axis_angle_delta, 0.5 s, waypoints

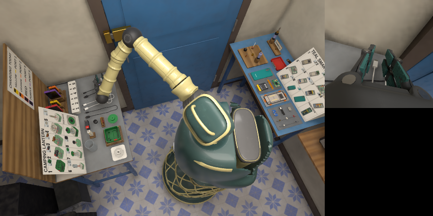R 736 -585 883, 26 -90 -34, -96 -27 0, 30. Base. Camera 252 319 2322, 1 -41 -91, -100 1 -1

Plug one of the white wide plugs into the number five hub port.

position: 0.0 -0.5 -1.5; gripper: 2.7
base: 0.0 0.0 0.0
